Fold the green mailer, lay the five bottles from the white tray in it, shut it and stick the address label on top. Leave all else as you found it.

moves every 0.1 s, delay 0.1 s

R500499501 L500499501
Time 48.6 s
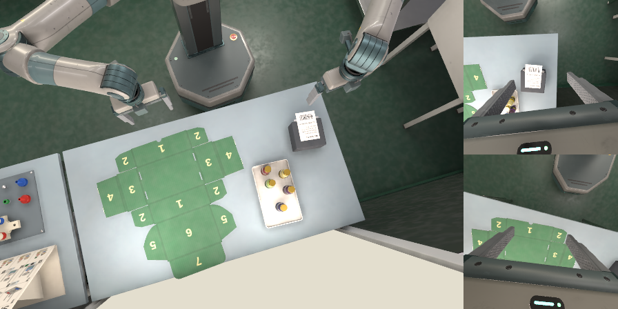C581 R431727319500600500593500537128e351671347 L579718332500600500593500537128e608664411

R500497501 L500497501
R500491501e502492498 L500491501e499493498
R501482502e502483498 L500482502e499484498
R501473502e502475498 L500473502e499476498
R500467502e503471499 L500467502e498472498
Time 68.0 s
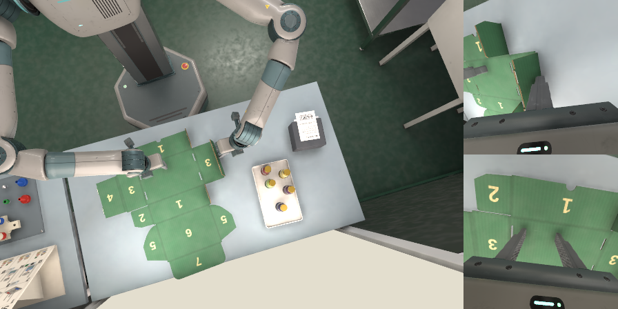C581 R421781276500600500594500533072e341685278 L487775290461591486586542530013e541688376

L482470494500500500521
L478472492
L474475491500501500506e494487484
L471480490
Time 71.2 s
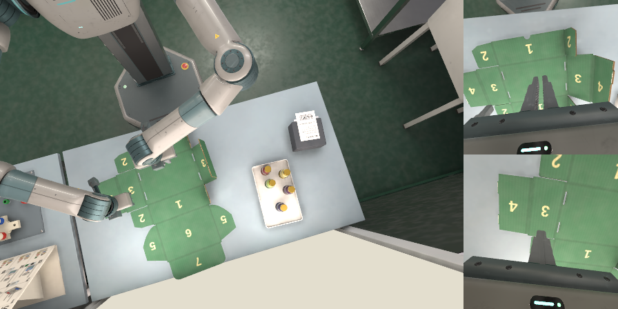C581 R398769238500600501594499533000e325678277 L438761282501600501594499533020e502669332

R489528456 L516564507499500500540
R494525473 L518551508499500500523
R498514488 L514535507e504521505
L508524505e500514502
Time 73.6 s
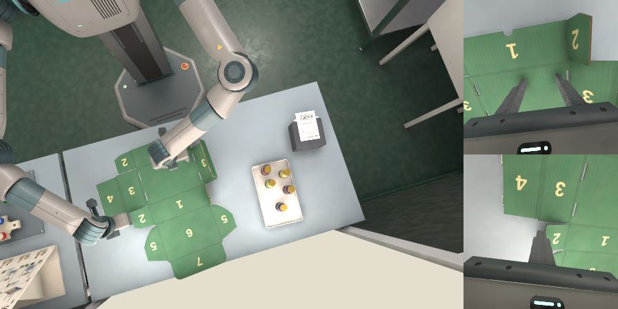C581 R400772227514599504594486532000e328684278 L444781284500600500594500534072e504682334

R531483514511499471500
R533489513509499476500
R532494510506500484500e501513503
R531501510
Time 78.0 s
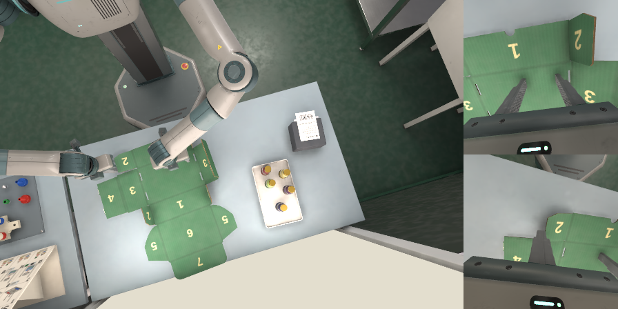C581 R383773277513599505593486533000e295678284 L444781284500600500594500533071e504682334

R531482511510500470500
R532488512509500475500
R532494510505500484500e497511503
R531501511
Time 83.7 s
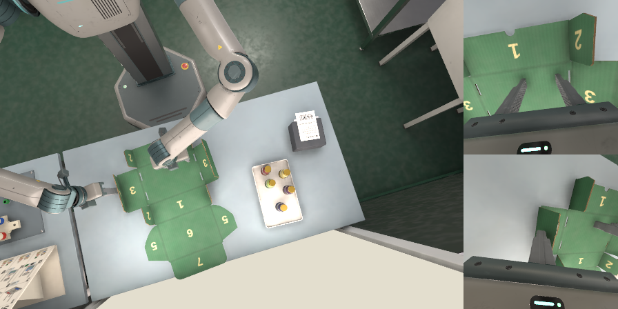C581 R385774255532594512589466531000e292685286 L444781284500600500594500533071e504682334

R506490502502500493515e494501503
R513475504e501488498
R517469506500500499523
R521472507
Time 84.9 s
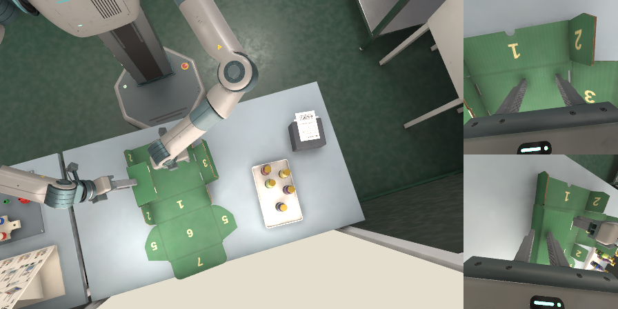C581 R407760263544589515584454529031e301681282 L444781284500600500594500533071e504682334

R519503507e517500495
R512502504
hold
R502501501
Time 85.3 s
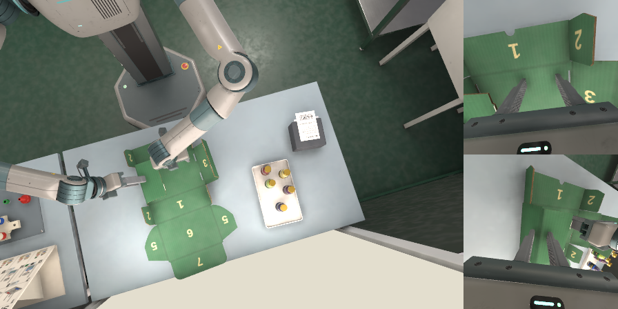C581 R413761265544588515583453529031e305681281 L444781284500600500594500533071e504682334

hold
hold
hold
R491485497496500512491
R482468494492500524477
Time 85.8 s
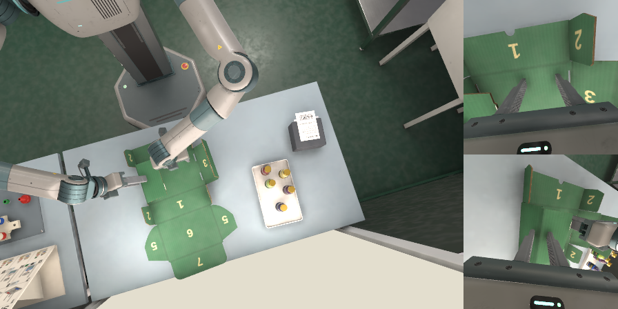C581 R412760265541590514585456530030e306679280 L444781284500600500594500533071e504682334

R482453494489501532500
R487447496489505534500
R489444502492515526500e541440498
R488446507496525516507
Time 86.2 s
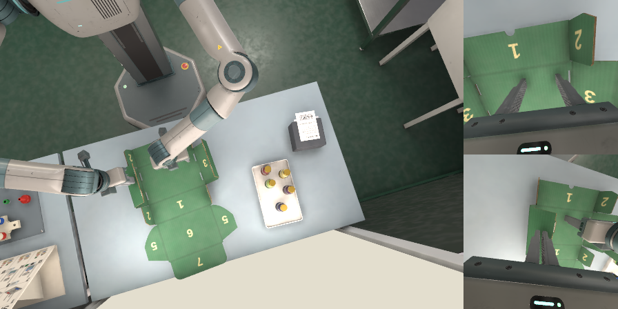C581 R407744264507600502596492527006e321659278 L444781284500600500594500533071e504682334

R485460513499533507500
R485476517500536502521
R487491519501537500500
R489499520501537499523
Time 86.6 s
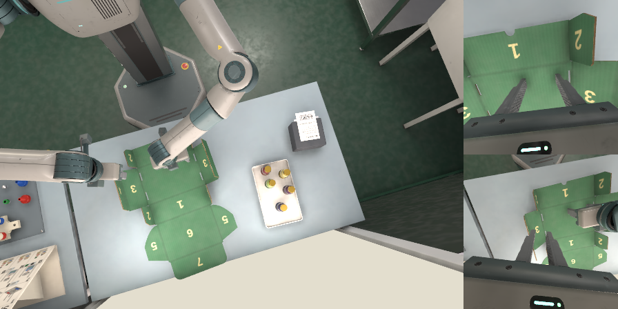C581 R402733269502600499599498486027e318649279 L444781284500600500594500533071e504682334

R491505522501538498500e490497502
R493509523500538498530e492497502
R496512523500538498500e495499501
R498514523501538498535e498503500
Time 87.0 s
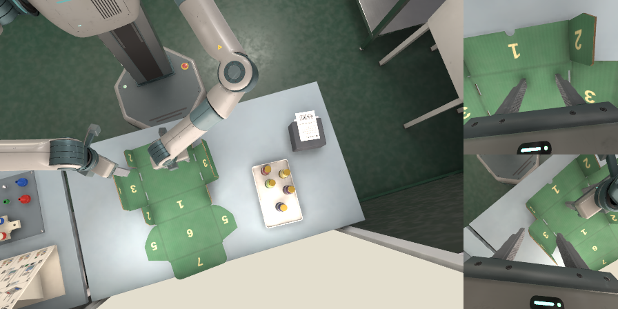C581 R399735277504600498582496444080e315648280 L444781284500600500594500533071e504682334

R499519523501538498500e501506499
R500526523501538498519
R499541520501533499500
R499556514501527499500
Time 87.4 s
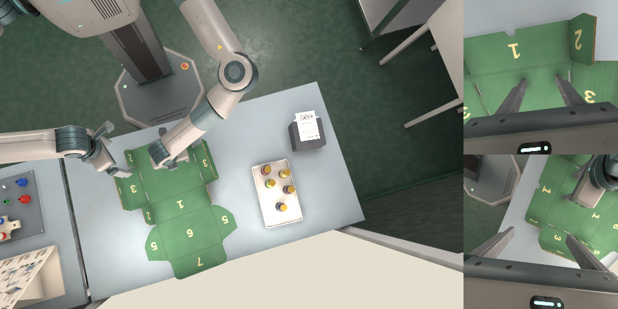C581 R399744284505600497550495413128e315652279 L444781284500600500594500533071e504682334

R498568508501519499500
R498570503500512499500e508544495
R498550501
hold
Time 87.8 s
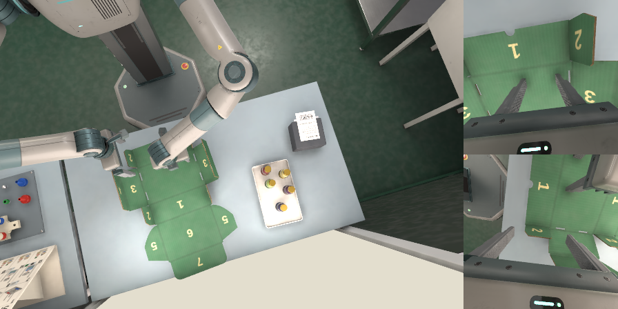C581 R398767286505600497533495406128e318666277 L444781284500600500594500533071e504682334

hold
R501501500500500500500
hold
hold
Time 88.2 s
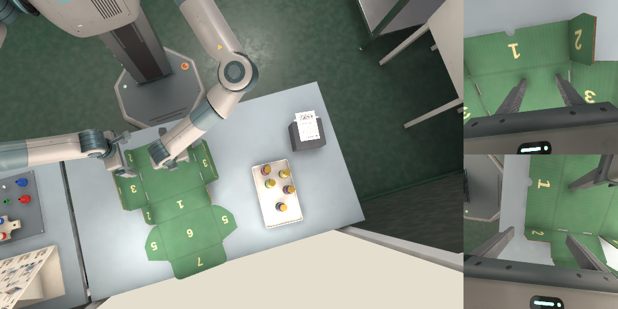C581 R398768286505600496533495406128e318667277 L444781284500600500594500533071e504682334

hold
hold
R503502491
R506503482
R509495476499500499500
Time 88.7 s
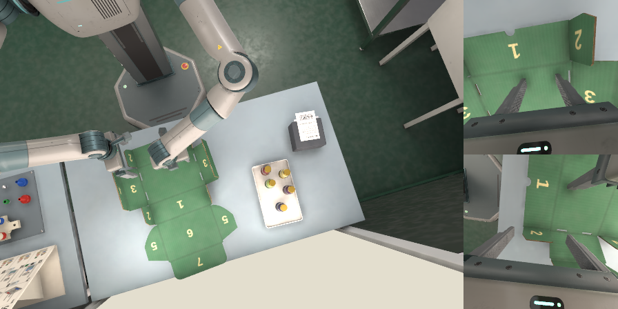C581 R399769284505600496533495406128e319667277 L444781284500600500594500533071e504682334

R509485476497500499500
R509478476496500499500
R509478476495501498500
R510480473494501498500
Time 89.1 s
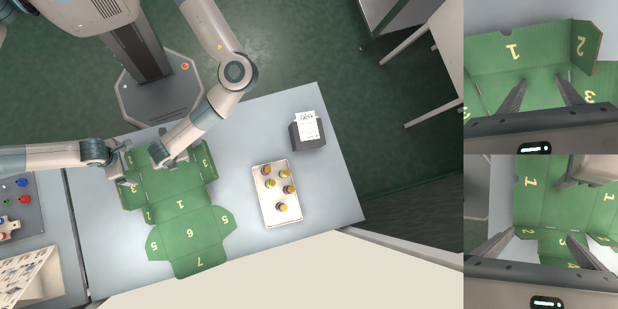C581 R402763276506600494533492406128e319664277 L444781284500600499594500533071e504682334

R511483471494500498500e505490500
R512488469494500498500e505490500
R513492468494500498500
R514498468494500498500
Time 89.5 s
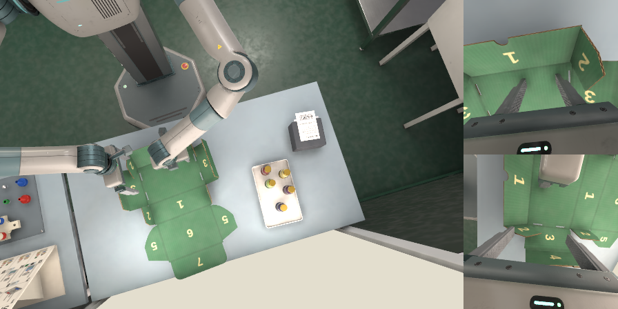C581 R405758267508599489532487406128e321660277 L444781284500600499594500533071e504682334

R515503469494500498500
R515508470
R514513473
R510515479
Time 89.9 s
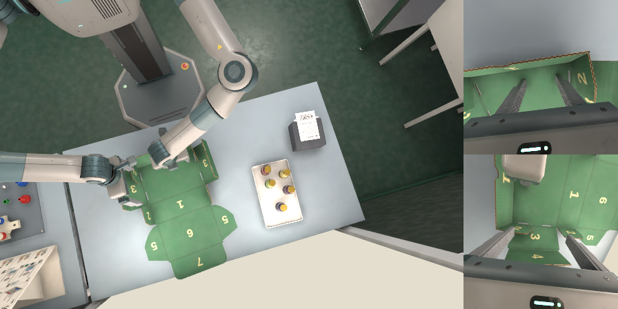C581 R410758257508599486533484407128e326662277 L444781284500600500594500533071e504682334

R506516487
R503513494
R501509500
R495497511
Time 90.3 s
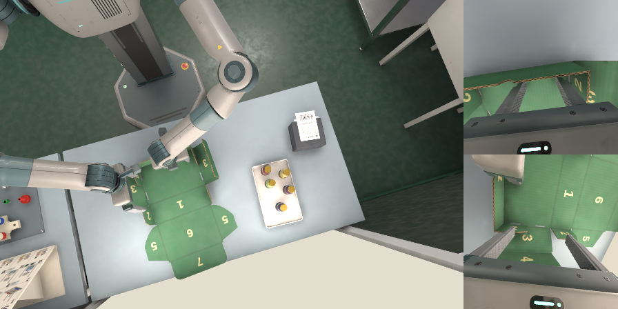C581 R412760253509599486533484407126e328664277 L444781284500600500594500533071e504682334

R491484519498501499500
R495474506501501500500
R503470483505500501500
R512479462509500503500
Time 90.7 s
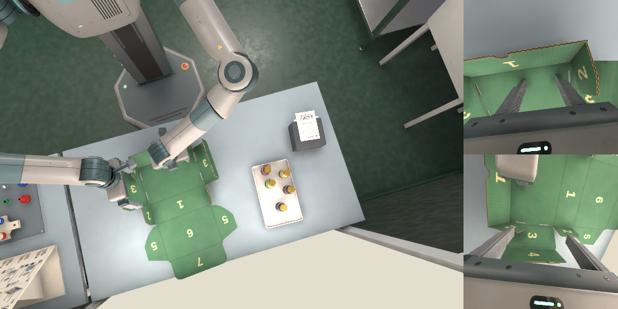C581 R410752255508599487532485407128e325660277 L444781284500600500594500533071e504682334

R516492453511500504500
R516507453512500505500
R514519457511500504500
R511532465509499503500
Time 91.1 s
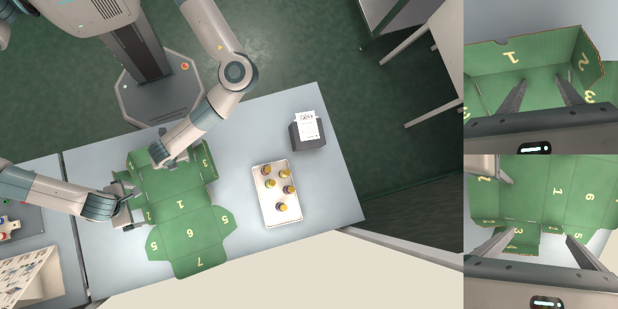C581 R415752238503600502533501406128e340665277 L444781284500600500594500533071e504682334

R507547478
R503554490
R500541498
R500521500
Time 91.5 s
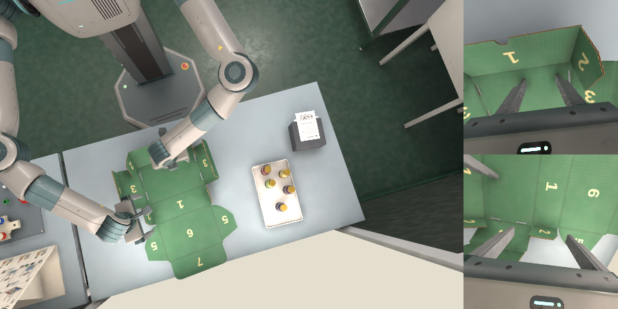C581 R417768233502600507534506406128e350678278 L444781284500600500594500533071e504682334

hold
hold
hold
R497500509e494495499
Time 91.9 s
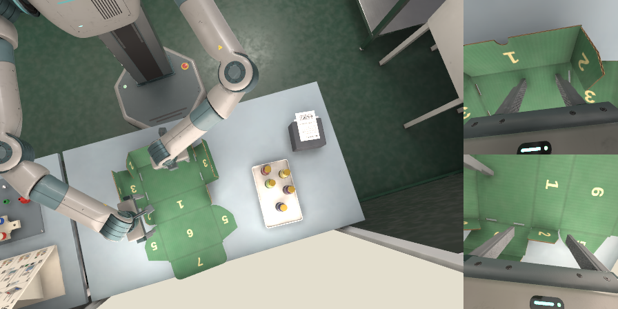C581 R417770233502600506534505406128e350678278 L444781284500600500594500533071e504682334

R493499518
R491491523502500501500
R491483524503500501500
R492478524505500502500
